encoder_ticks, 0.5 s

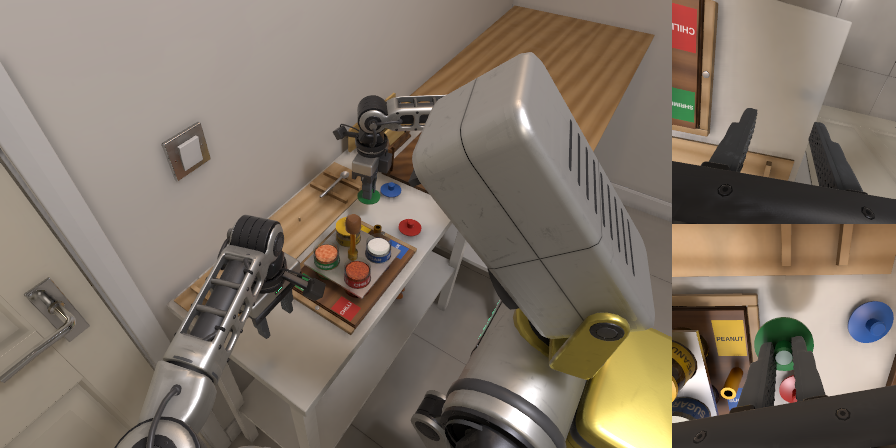R joints 100 52 -100 88 -84 88 22, 492 -298 86, 0 0 -100, 22 -98 0, 16. L joints 97 34 -87 104 97 -95 71, 422 108 123, 0 0 -100, -1 100 0, 50. Torso joints 370. Base. Camera 92 358 777, 42 -55 -72, -80 -59 -2
3183,2643,908,3047,1093,3050,2302,16,3149,2435,1053,3229,3152,972,2854,50,370,0,0,2048

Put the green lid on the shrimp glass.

3211,2407,925,2876,1140,3083,2243,0,3152,2435,1056,3228,3156,969,2854,50,367,0,0,2048
